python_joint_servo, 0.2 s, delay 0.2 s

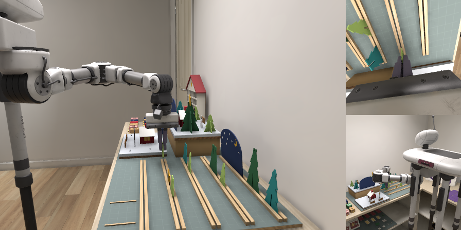R joints -68 96 94 123 87 83 35, 644 45 74, 0 0 -100, -100 1 0, 3. Torso joints 642. Base. Camera 571 -772 334, 13 98 -17, 99 -14 -1
arm.servo_j([-1.178, 1.681, 1.644, 2.146, 1.522, 1.448, 0.618])
arm.gripper.move(0.003)
torso.move(0.642)
base.move(0.000, 0.000, 0.000)

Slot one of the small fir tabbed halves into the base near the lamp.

arm.servo_j([-1.430, 1.719, 1.527, 2.292, 1.433, 1.506, 0.719])
arm.gripper.move(0.000)
